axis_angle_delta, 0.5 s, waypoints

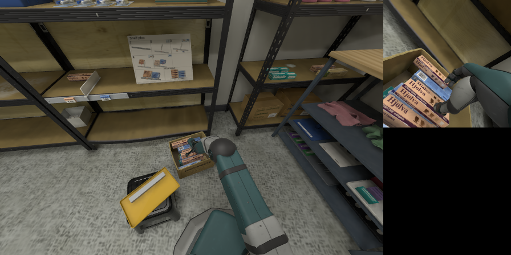R 463 549 244, 11 9 -99, 56 81 14, 58, tips 15 11 124, 21 83 126, 4 84 126. Base. Head 35 49. Camera 4 218 1129, 54 38 -75, 58 -81 0

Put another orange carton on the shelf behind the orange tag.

position: 0.8 0.2 -10.0; rotation: -0.80 0.61 -0.01 15.9; gripper: 5.6; thumb: 0.0 0.1 0.0; index: 0.0 -0.1 0.0; middle: 0.0 -0.1 0.0
head: -0.1 0.0
